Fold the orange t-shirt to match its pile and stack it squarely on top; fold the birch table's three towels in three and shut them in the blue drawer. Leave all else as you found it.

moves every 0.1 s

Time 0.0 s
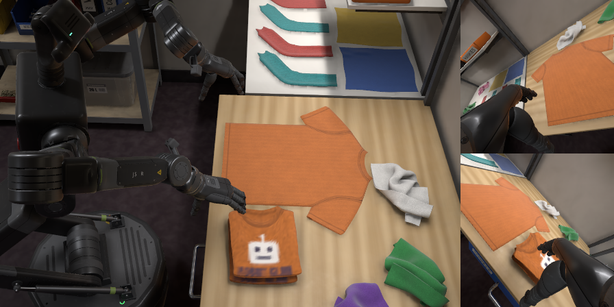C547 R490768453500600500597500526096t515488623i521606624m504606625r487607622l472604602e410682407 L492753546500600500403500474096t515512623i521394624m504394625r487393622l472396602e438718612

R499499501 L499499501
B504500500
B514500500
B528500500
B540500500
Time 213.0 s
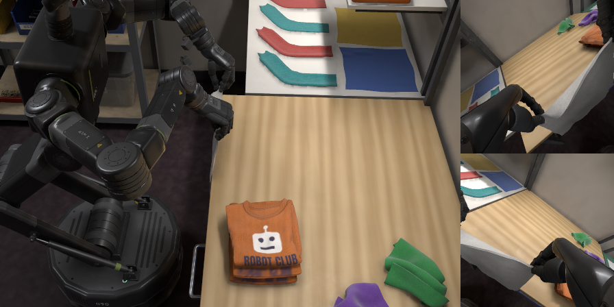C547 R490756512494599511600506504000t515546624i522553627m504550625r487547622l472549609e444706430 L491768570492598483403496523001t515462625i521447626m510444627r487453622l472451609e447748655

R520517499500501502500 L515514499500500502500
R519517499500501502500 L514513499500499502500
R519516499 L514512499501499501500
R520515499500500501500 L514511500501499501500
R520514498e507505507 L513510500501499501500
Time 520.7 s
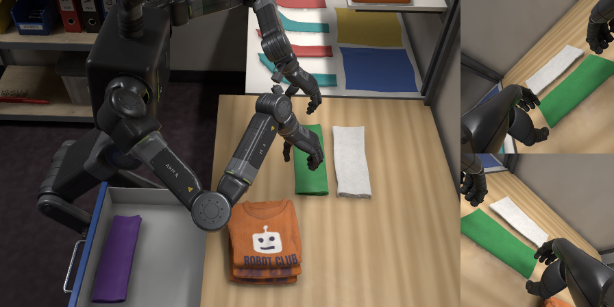C547 R547772499489599500599511499048t515515625i521578625m504578626r487579622l472580609e487754439 L552772551490599502402490518048t515485624i521422625m504422625r488421621l472420609e517718633

R520500499 L520500498500499500500
R526501498 L526502498
R531503497500499500500 L531503498500498501500
R534504497 L533505498
R534506497 L534506498500498500500
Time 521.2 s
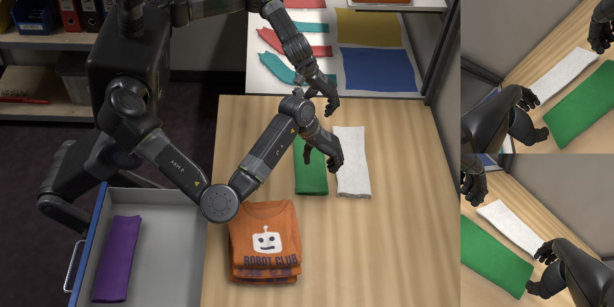C547 R562773498489599500599511500048t515515625i521578625m504578626r487579622l472580609e491752444 L567774549488599502402488516048t515485624i521422625m504422625r488421621l472420609e519719628

R533507498500500500500 L534507498e505503484
R533508498 L534507498500498500500e505502482
R533508497500500500500 L533508498
R533510497 L532510498500498500500
R533510498500499500500 L532511499
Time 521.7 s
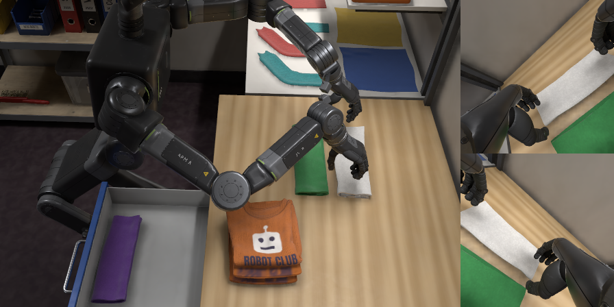C547 R577778496487599500599513500048t515515625i521578625m504578626r487579622l472580609e498750452 L582778548487599502402487514048t515485624i521422625m504422625r488421621l472420609e522722618

R531512498 L531512499500498500500
R530513498 L530514499
R528515498500499500500 L527515499
R524515499 L523514499500499500500
R519512499 L518512500
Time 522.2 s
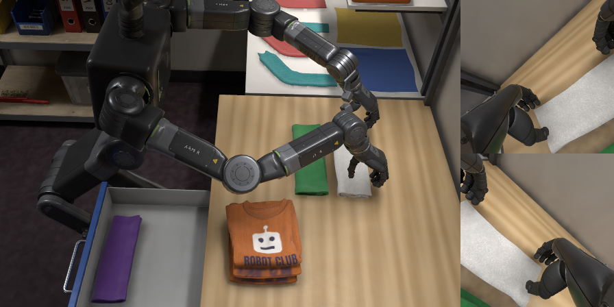C547 R594786495486599500599514502048t515515625i521578625m504578626r487579622l472580609e504747463 L598786548486599502402486511048t515485624i521422625m504422625r488421621l472420609e523727606

R513509499 L513508500
R506504500 L506504500
hold
hold
hold
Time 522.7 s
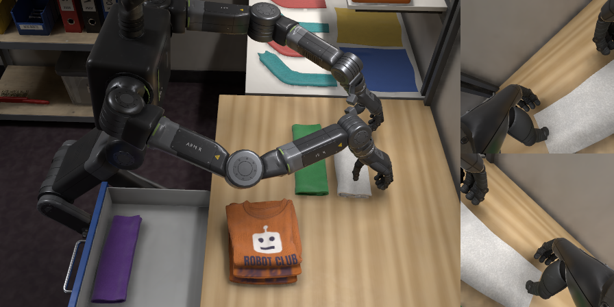C547 R596788495486599500599514502048t515515625i521578625m504578626r487579622l472580609e506746466 L601788548486599502402486511048t515485624i521422625m504422625r488421621l472420609e523729601

L499499501
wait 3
R499498500 L499498501
hold
hold
L498499501
hold
R499500501 L498500501t500502500i500497500m500498500r500497500l500497500
R499502501 L499502500
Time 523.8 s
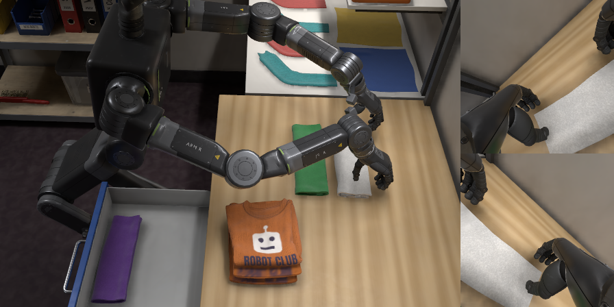C547 R596788495486599500599514502048t515515625i521578625m504578626r487579622l472580609e506746466 L601788548486599502402486511049t515485624i521421625m504421625r488421621l472419609e523729602

R498505500 L499505500m500498500r500498500
R498507500 L498507500499500499500t500501500
R498509500500499499500 L497509500
R498509501 L497509500
R498508500 L498508500
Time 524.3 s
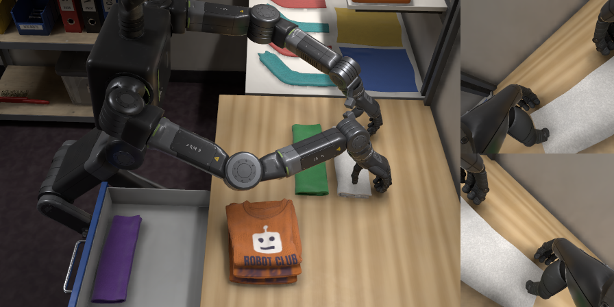C547 R596792495487599500599513503048t515515625i521578625m504578626r487579622l472580609e505748466 L600792548487599501401487511052t515487624i521419625m504419625r488419621l472417609e523731602

R499506500499500499500 L498506500e500501498
R499504500 L498504500500500499500
hold
L499499501
hold
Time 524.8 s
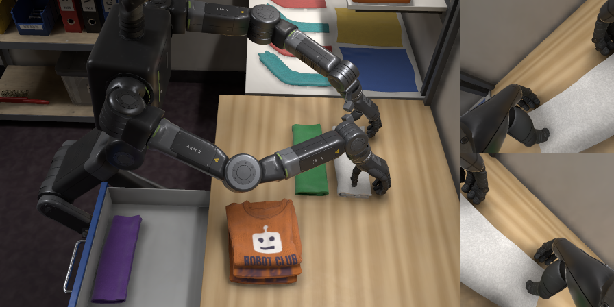C547 R596794495488599499599512503048t515515625i521578625m504578626r487579622l472580609e504749466 L600794548488599501401488511053t515487624i521419625m504419625r488419621l472417609e523731602

hold
hold
R498501500 L498501500
R498502501 L498503500
R498503501 L498505500
R498502501 L498505500
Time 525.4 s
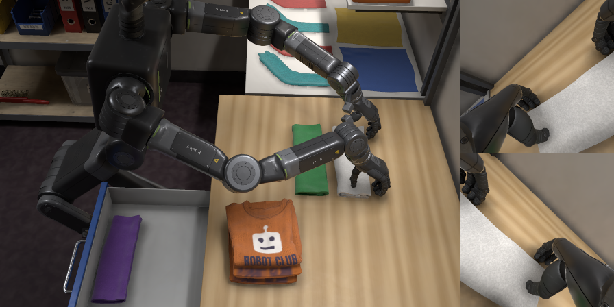C547 R596796495488599499599512503048t515515625i521578625m504578626r487579622l472580609e504750466 L600796547488599501401488511052t515487624i521419625m504419625r488419621l472417609e523732602

R498503500 L498505501
L498505501
R499502500
L498504501
L498503501t500501500
hold
R499501500
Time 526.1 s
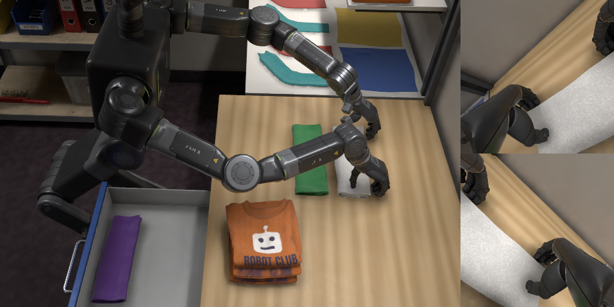C547 R596796495488599499599512503048t515515625i521577625m504578625r487579622l472580609e504750466 L600797547488599501401488511052t515487624i521419625m504419625r488419621l472417609e523733602

hold
Rm500501499 L498502500m501499500
Ri500501500
hold
Ri499502500 Lt501501500
Rt501499499 Lt501501501
Rt500505500i500496500m500496501r500494500l500495500 L498502501500500500500t501495500i500505500m499505500r500505500l500506500
L498502501500500498500t500495500
Rm500495500r500494500l500495500 Lm500505500r500505500l500505500
R499501500t500505500i500495500m500495500r500494500l500495500 L498502501500500498500t500495500i500505500m500505500r500505500l500506500
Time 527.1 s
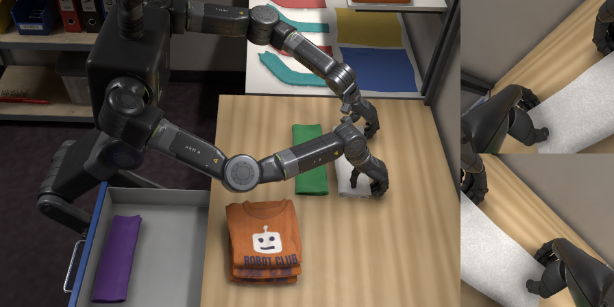C547 R596796495488599499599512503041t515518625i521574625m504574625r487572622l472575609e504750466 L600797547490599501401490511046t515485624i521424625m504424625r488424621l472423609e523733603

Rt500505500i500495500m500495500r500494500l500495500 Li500505500m500505500r500505500l500506500
Rt500505500i500495500m500495500r500494500l501495500 Lm500505500r500505500l500505500
R499501500t500506500i500495500m500495500r500494500l501495500 Lt500495500i500504500m500505500r500505500l500505500
R499502500t500507500i500495500m500495500r500494500l500495500 Lt500494500i500504500m500505500r500505500l500505500
Rt501507500i500495500m500495500r500494499l500495500 Li500504500m500505500r500505500l500505500
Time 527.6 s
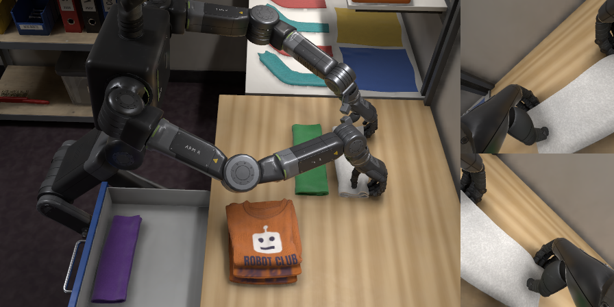C547 R596796495487599499599513503031t514520625i521566625m504566625r487562622l472567609e504750466 L600797547490600501401490511037t515484625i521431625m504432625r488432621l472432609e523733603

Rt501503499i500495500m500495500r500494499l500495500 Lt500498500i500504500m500505500r500505500l501505500
R500501500i500495500m500495500r500494500l500495500 Li500504500m500505500r500505500l501505500
Ri500494500m500495500l500495500 Li500504500m500505500r500505500l500505500
Ri500494500m500494500r500495500l500495500 Li500505500m500505500r500505500l500505500
R499501500i500494500m500494500r500494500l500495500 Li500505500m500505500r500505500l500505500
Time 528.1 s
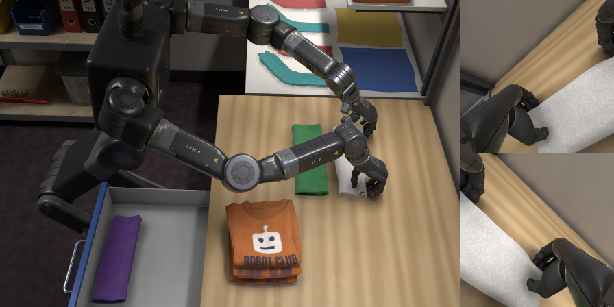C547 R596796495487599499599513503024t514520624i521559626m504558626r487554622l472559609e504750467 L600797547490600501401490511031t515485625i521438625m504440625r488440622l472440609e523733603

Ri500493500m500494500r500494500l500495500 Li500505500m500505500r500505500l500505500
Ri500493499m500494499r500494500l500495500 Li500505500m500505500r500505500l500505500
Ri500492499m500494499l500494500 Li500505500m500505500r500505500l500505500
Ri500493499m500494500l500494500 Li500505500m500505500r500505500l500505500
Ri500494498m500495500 Li500505500m500505500r500505500l500505500
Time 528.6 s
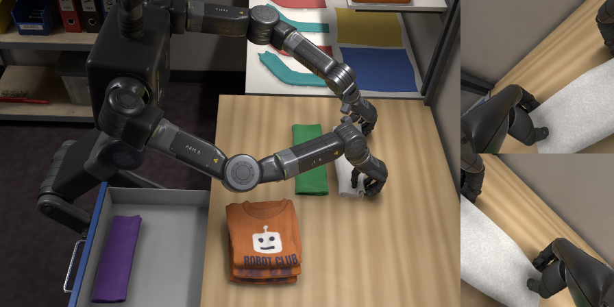C547 R596796496488599499599513503015t514520624i521550625m504549626r487548622l472550610e504750466 L600797547490600501401490511023t515484625i521445626m504447626r488448622l472448609e523733603

Rt501514498i499494498m500498499 Li500506500m500506500r500505500l500504500
Rt503532491i498487494m501495496 Li500506500m500506500r500505500
Rt505545482i497480490m501491494 Li500506498m500504499
Rt506545478i497477487m501488493 Lt502474495i499510496m501505497
Rt506543479i496477487m502487494 Lt504458487i498516492m501508494
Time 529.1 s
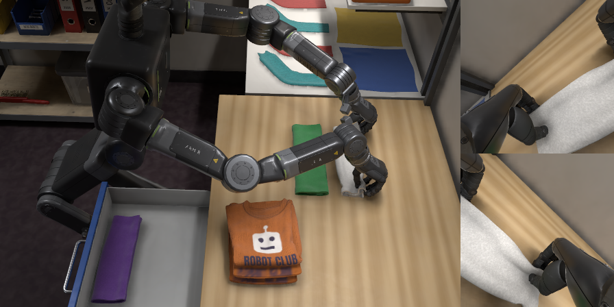C547 R596796496488599499599512503003t515530623i521546624m504548625r487547622l472549609e504750466 L600797547490600501401490511007t515477624i520455623m504454624r488453622l472451609e523733603

Rt506544478m502486494 Lt506448478i498522488m501511493
Rm501486493 L500502501t506455479m501511494
Rt506545477 Lt506456478i497520488
Lt506455478i497521488
R499502500 Lt506455477
Lt506454477
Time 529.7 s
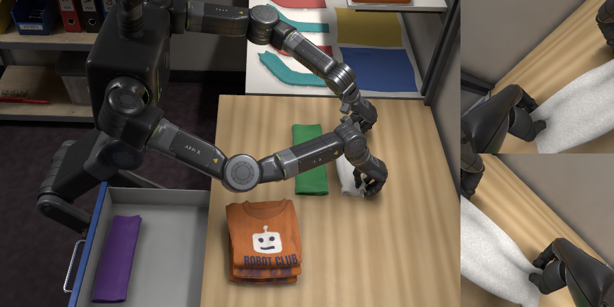C547 R596796495488599499599512503002t515530624i521547625m505548626r487547622l472549609e504750466 L600796547491600501401491511002t515472624i521455624m504454625r488453622l472451609e523733603

R499500500 L499500501t506453476
R498498500 L498498501
R498495500 L498496500
R497493500 L497493500
R497490500 L497490501
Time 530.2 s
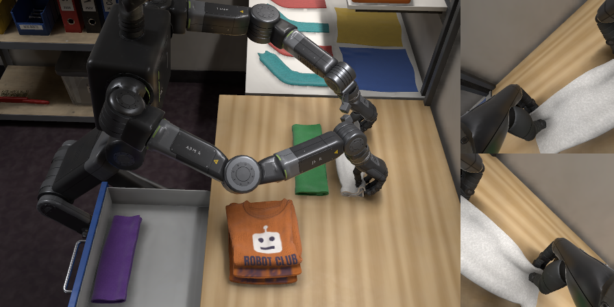C547 R595795495488599499599512503002t515531624i521547625m505548626r487547622l472549609e504750466 L599795547491600501401491511002t515471624i521454624m504454625r488453622l472451609e523732605

R497488500 L496488501
R497488500t506545476 L496488501
R497489500 L496489500
R497490500 L497490500
R498491500 L498491501
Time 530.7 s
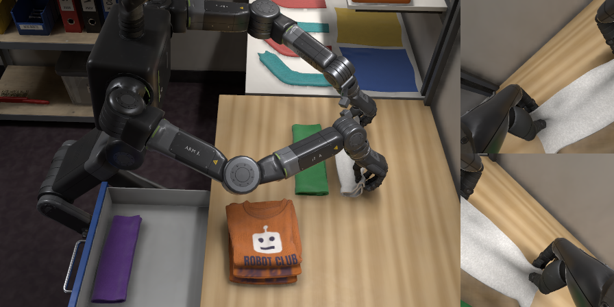C547 R594790495488599499599512503002t515531624i521547625m505548626r487547622l472549609e504749464 L598790547491600501401491511002t515471624i521454624m504454625r488453622l472451609e523730607

R498493501 L498493501
R498495501 L498495501
hold
R499498500
hold
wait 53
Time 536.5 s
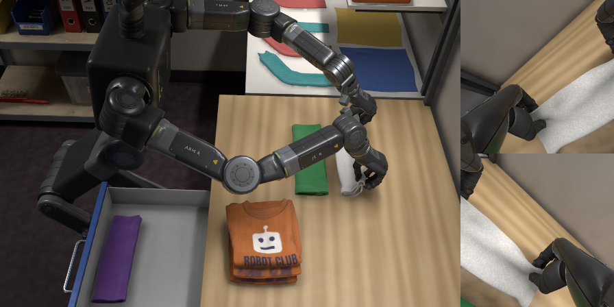C547 R594788495488599499599512503002t515531624i521547625m505548626r487547622l472549609e504749464 L598789548491600501401491511001t516471624i521454624m504454625r488453622l472451609e523729607

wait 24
R499498500 L499497500
R498494500 L497493500
R496488500 L495488500
R493482500501500500500 L493482501500500501500
R490478500 L490478501
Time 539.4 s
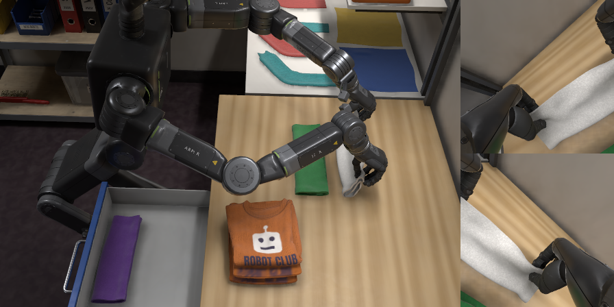C547 R593785495488599499599512503002t515531624i521548625m505548626r487547622l472549609e504748462 L597785548490600501401490511001t516471624i521454624m504454625r488453622l472451609e523727609

R487478500 L487477501500500501500
R484479500 L484480501e499487510
R480483501500501501500 L480483501500500501500
R477486501 L477485501
R473488502 L473488502500501501500
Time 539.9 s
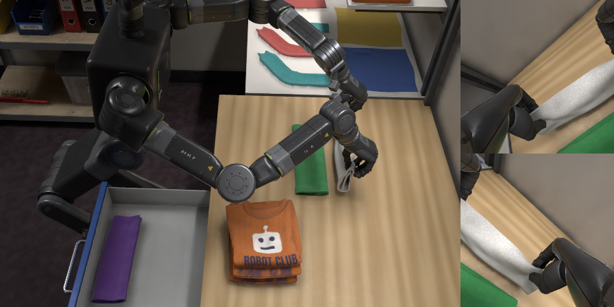C547 R584775495488599500599512502002t515531624i521548625m505548626r487547622l472549609e501748456 L587775548490599501401490511001t516471624i521454624m504454625r488453622l472451609e522721615

R472489502500501501500 L472489502500501501500
R470491503 L470490502500501502500
R469492503501500502500e491503485 L469492502
R469494502 L470495502e496494514
R469497502500501502500 L471497502500501501500
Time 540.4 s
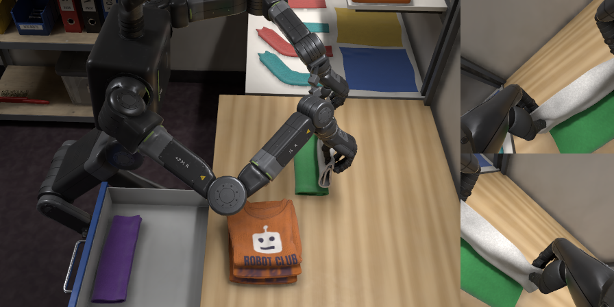C547 R569772496487599501599513502002t515531624i521547625m505548626r487547622l472549609e496750448 L572772549488599501401488512001t516471624i521454624m504454625r488453622l472451609e520719623

R470498503 L472497502
R471499503 L472499503501502502500
R471499503 L472499503
R471499503 L472499503
R473499503500501500500 L474499502500501501500
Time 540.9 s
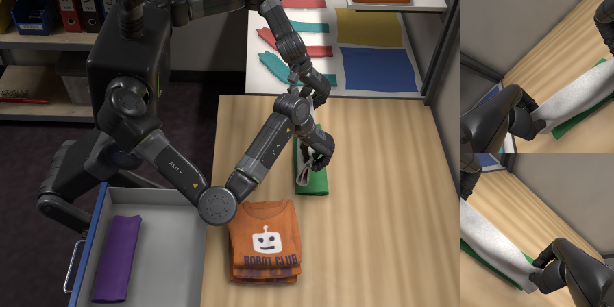C547 R554772498486599500599514500002t515531624i521547625m505548626r487547622l472549609e490753443 L559771550487599502402487514001t516471624i521454624m504454625r488453622l472451609e519718629

R476499503 L477499502500502501500
R480499502 L482499502
R485499501500500501500 L486499502
R492499501
L497499501
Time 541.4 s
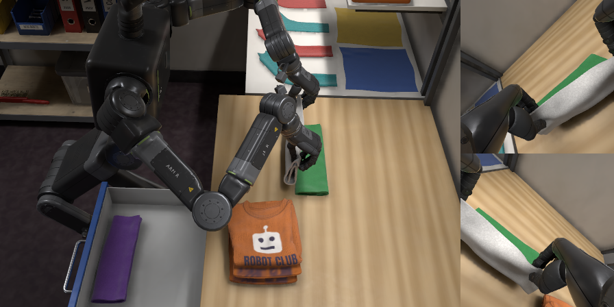C547 R547772498486599501599514499002t515531624i521547625m505548626r487547622l472549609e487755441 L552771551486599502402486516001t516471624i521454624m504454625r488453622l472451609e517719632

L499499501500500501500
Le500496500
L499499500
hold
hold
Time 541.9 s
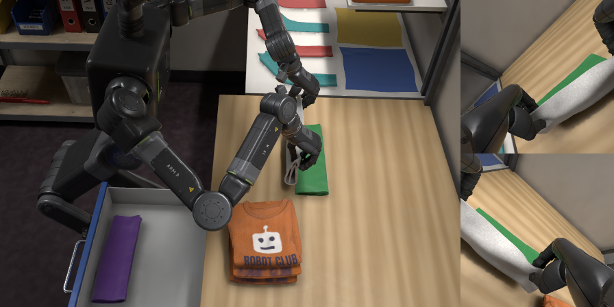C547 R547772498486599501599514499002t515531624i521547625m505548626r487547622l472549609e487755441 L552772551486599502402486516001t516471624i521454624m504454625r488453622l472451609e517718632

hold
hold
hold
hold
Li496523487
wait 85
B494500501
B482499503
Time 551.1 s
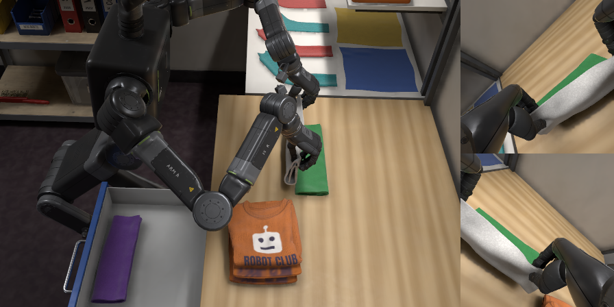C547 R547772498486599501599514500002t515531624i521548625m505548626r487547622l472549609e487755441 L551772551485599502402485516001t516470624i521454624m504455624r488453622l472451609e517718632

B467499505
B454498506
B445498507
B441498509
B442498509
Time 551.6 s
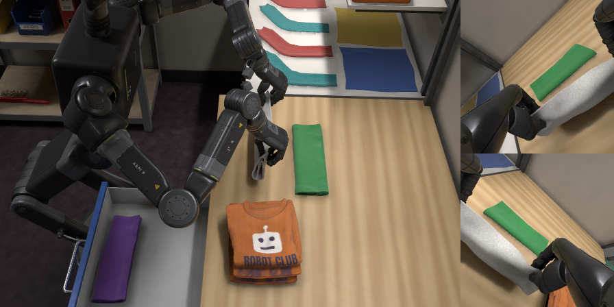C547 R522771503486599500599514502002t515531624i521548625m505548626r487547622l472549609e464755443 L525771555486599502402486513001t516470624i521454624m504455624r488453622l472451609e490717635

B446498508
B454498506
B466498505
B481499503
B493498501
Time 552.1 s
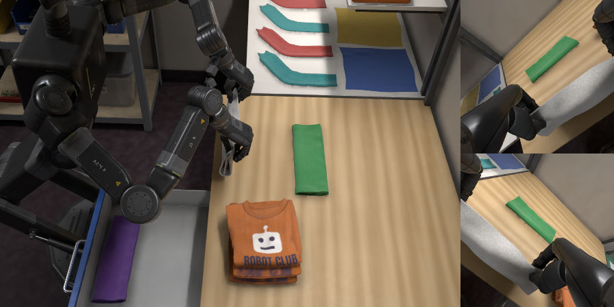C547 R501771506487599500599513504002t515531624i521548625m505548626r487547622l472549609e445755445 L503771558486599502402486511001t516470624i521454624m504455624r488453622l472451609e466718637

B496490500
B492478500
B485466500
B480456500
B476449500
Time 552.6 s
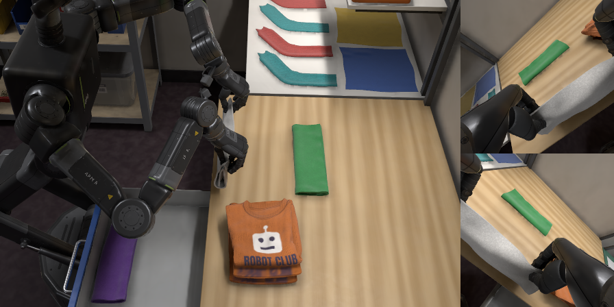C547 R496772493486599500599514504002t515531624i521548625m505548626r487547622l472549609e438755432 L498772545485599501402485511001t516470624i521454624m504455624r488453622l472451609e460717624

B474444500
B474444500
B476445500
B478449500
B481457500
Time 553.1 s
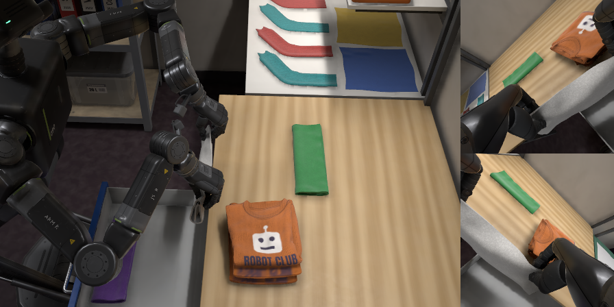C547 R481772463486599500599514504002t515531624i521548625m505548626r487547622l472549609e424755403 L483771515486599502402485511001t516470624i521454624m504455624r488453622l472451609e445718595

B484467500
B489477500
B495489500
hold
hold
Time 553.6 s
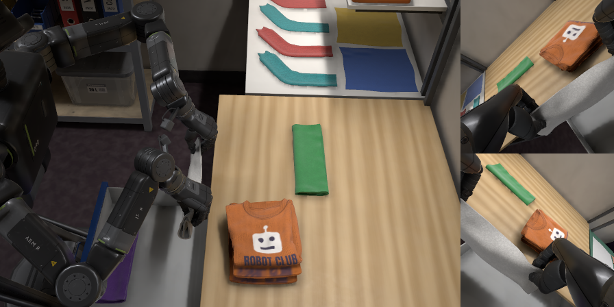C547 R475772453486599500599514504002t515531624i521548625m505548626r487547622l472549609e419755393 L477771505486599502402486511001t516470624i521454624m504455624r488453622l472451609e439718585

hold
hold
hold
hold
hold
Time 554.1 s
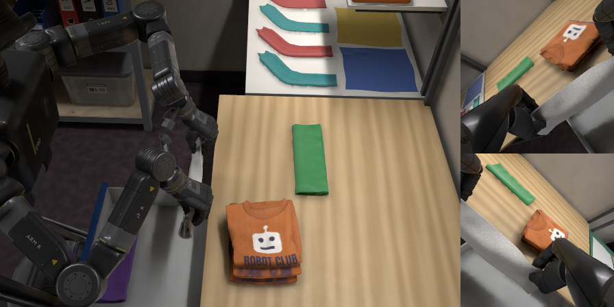C547 R475772453486599500599514504002t515531624i521548625m505548626r487547622l472549609e418755393 L477771505486599502402486511001t516470624i521454624m504455624r488453622l472451609e439718585

hold
hold
hold
R495499496 L495499496
R491500492 L491500492
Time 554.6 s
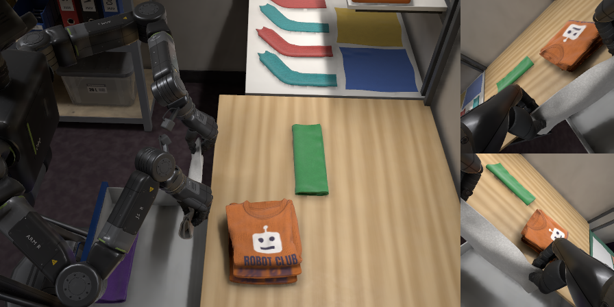C547 R475772452486599500599514504002t515531624i521548625m505548626r487547622l472549609e418755392 L477772505486599501402485511001t516470624i521454624m504455624r488453622l472451609e440718585

R486502486500500501500 L486502486
R483503482 L483503481500501501500
R480505479500500501500 L480505479
R479507478500500501500 L479507478
R478509479 L478510479500500501500
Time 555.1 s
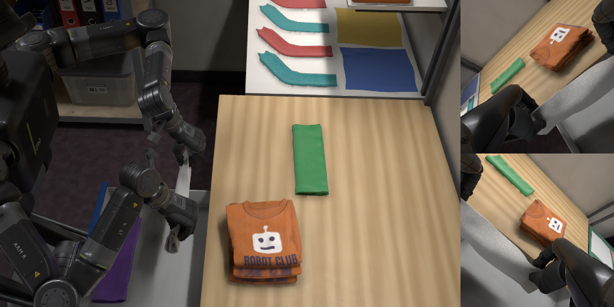C547 R466775442485599500599515504002t515531624i521548625m505548626r487547622l472549609e409756383 L468775495485599502402485512001t516470624i521454624m504455624r488453622l472451609e442719578

R478510481499500502500 L479511481
R479511483 L479511482500501501500
R479511484 L479512483500501501500e505505482
R479513485500500502500 L480513485e504505483
R480514486 L480514487500500502500
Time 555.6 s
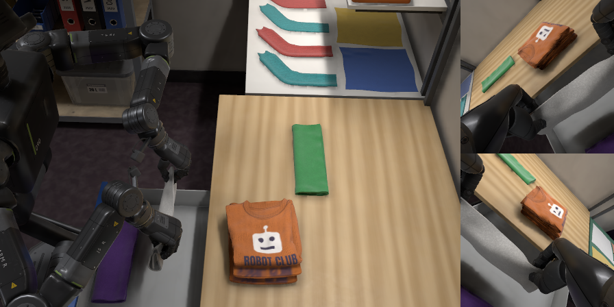C547 R456781434483598499598517504002t515531624i521548625m505548626r487547622l472549609e396756374 L459780487483599502402483513001t516470624i521454624m504455624r488453622l472451609e445722568

R481516488500500502500 L481517488
R481519489 L481520489
R482521489 L482522490500500501500
R482523490500500501500 L482523490
R483523492500500502500 L484522492500500501500
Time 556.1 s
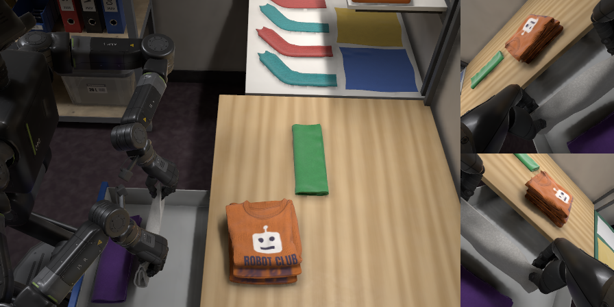C547 R446792428480598499598520504002t515531624i521548625m505548626r487547622l472549609e383754367 L449792480481598502403481513001t516470624i521454624m504455624r488453622l472451609e446730561

R485521494 L485521494500500501500
R489516496 L489517496500500501500e500509492
R492512498 L491513498
R495506499 L495506500
L498502500
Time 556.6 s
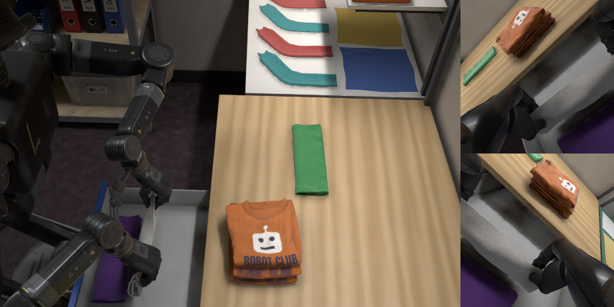C547 R442799426480598499598520504002t515531624i521547625m505548626r487547622l472549609e377753365 L444799478480598503403480513001t516470624i521454624m504455624r488453622l472451609e446734557

R499499501
hold
L499499501
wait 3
R499501501500500501500 L498501501500500501500
R497504501 L497504502
R496507501500500502500 L496507502500500502500
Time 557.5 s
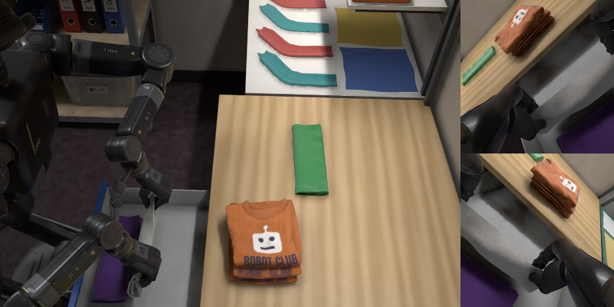C547 R442800426479598499598521504002t515531624i521547625m505548626r487547622l472549609e377753365 L444800478479598503403479513001t516470624i521454624m504455624r488453622l472451609e446735557

R495509501 L495509502
R495512502499500502500 L495511501500500502500
R495513501499500502500 L495513501500500502500
R496513501500500502500 L496513501500500502500
R497514501500500502500 L497513501500500502500
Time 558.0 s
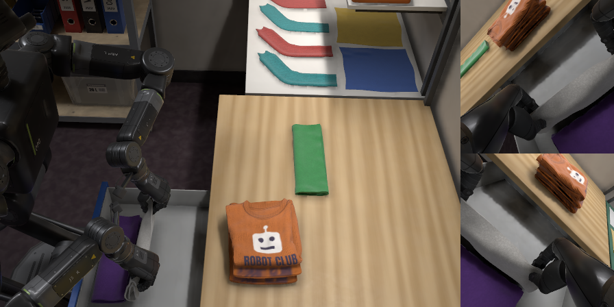C547 R440806426476597499597524504002t515531624i521547625m505548626r487547622l472549609e375755366 L442806479476597503404475512001t516470624i521454624m504455624r488453622l472451609e445739557

R498514501500500503500 L498514501500500502500
R500514501 L500515501500500503500
R501514501500500502500 L501514501e499504498
R502514501499499502500 L502514501500500502500
R503514500499500502500 L503514501500500502500
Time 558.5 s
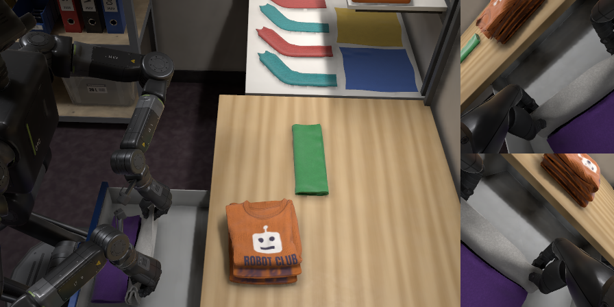C547 R440813426472596499596528504002t515531624i521547625m505548626r487547622l472549609e376758368 L442813479472596503405472512001t516470624i521454624m504455624r488453622l472451609e444743557

R504513500500500502500 L503514501500500502500
R505513500500500502500 L505513501500500502500
R507512501 L507512500
R508510501 L508510500500500501500
R508508500 L508508500
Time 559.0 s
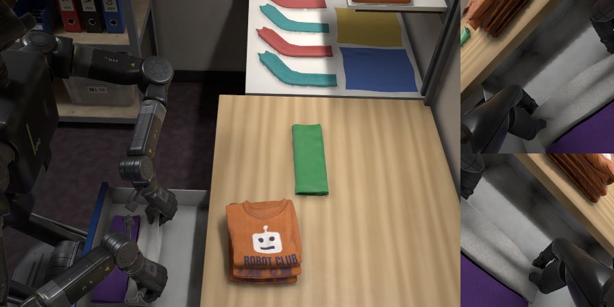C547 R443821426469595498595531504002t515531624i521547625m505548626r487547622l472549609e378762370 L445821479469595504406469512001t516470624i521454624m504455624r488453622l472451609e443746557

R506505500 L506505501
R505503501 L505504501
hold
hold
hold
R500499500t506544478 L500499500t505455477i496522487r500499500
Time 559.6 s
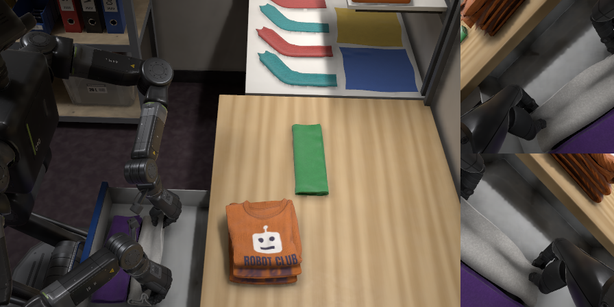C547 R445823426469595498595531504002t515531624i521547625m505548626r487547622l472549609e379764371 L447823478469595504406469512001t516470624i521454624m504455624r488453622l472451609e442747557

R502499500t504532486i498489494m499498496r499509501l497508502 L502499500500500499500t503467486i498509495m500499498r499491502l498492502
R503499500500500499500t501504499i500515502m499514500r499521502l497520502 L503498501t500494498i500484502m500482502r498476502l497479503
R503498501t500481501i501534502m499531501r498531501l500533500 L503498501500500498500t499518501i501465502m500466502r500470500l500467500
R502498501500500499500t501474501i503532500m501528500r500526499l501525499 L503498501t500525501i503468500m501471501r500473499
R503498501500500499500t500475500i503524498m501520499r502515498 L502499500i502473497m501480498r502485498
